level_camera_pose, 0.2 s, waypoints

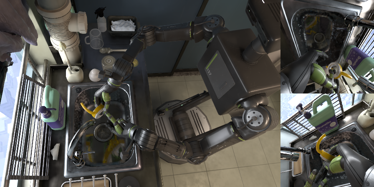R -76 861 319, 8 53 -85, -78 57 27, 0, tips 16 42 122, 23 53 124, 6 50 124, -10 43 56, -22 42 51. L -53 869 289, -76 3 65, 2 -100 6, 88, tips 15 5 125, 24 -99 126, 6 -98 125, -10 -40 66, -21 -39 60. Base. Camera 1015, 9 89 44, 99 -10 0
R481715330508553415422557527000t500500500i500500500m500500500r500500500l500500500 L487717322424503565502400506088t500500500i500500500m500500500r500500500l500500500 B500500500

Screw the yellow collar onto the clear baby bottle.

Rt500503499i500498499m500499500 Lt500499500i500501500m501500500
